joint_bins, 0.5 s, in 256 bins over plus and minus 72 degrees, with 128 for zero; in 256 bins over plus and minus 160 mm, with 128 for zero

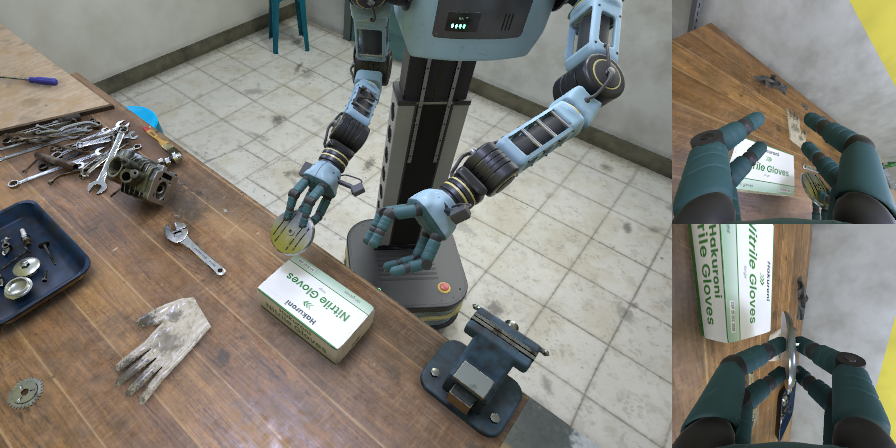R joints -28 -10 13 127 -31 -36 31, 426 -393 940, 75 -51 -42, 35 -23 91, 3, tips 19 -3 129, 19 16 130, -19 16 130, -19 -4 129. L joints 65 -10 -76 47 -106 19 -61, 607 -254 1058, 45 -81 -38, -50 -58 64, 40, tips 19 28 131, 19 -28 131, -19 -28 131, -19 28 131. Torso joints 790. Camera 1046 -377 1617, -67 7 -74, 6 100 3

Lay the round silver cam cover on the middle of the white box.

146 131 113 114 108 115 143 0 128 128 128 128 127 127 128 127 127 128 127 130 128 128 127 129 125 128 132 92 128 128 128 128 128 128 128 128 128 128 128 128 128
